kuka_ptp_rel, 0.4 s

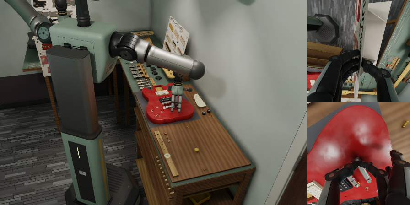R joints 24 75 -46 110 -78 -20 -76, 349 -435 81, -7 -2 -100, -97 -23 7, 0, tips 0 -9 142, 23 82 144, 0 6 145, -23 78 145. L joints 157 63 -147 118 -84 21 -3, 434 413 402, 5 5 -100, 72 69 8, 0, tips 0 9 144, 23 -6 146, 0 -6 146, -23 -6 146. Torso joints 870. Base. Camera -1059 -747 1122, 77 26 -59, 33 -94 2

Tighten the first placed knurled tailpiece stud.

R: GRIP(3.2)
R: SET_thumb({thumb_x 0.0, thumb_y -27.2, thumb_z 14.2})
R: SET_index({index_x 0.0, index_y 15.8, index_z -10.7})
R: SET_middle({middle_x 0.0, middle_y 42.3, middle_z 27.7})
R: SET_ring({ring_x 0.0, ring_y 18.7, ring_z -11.0})
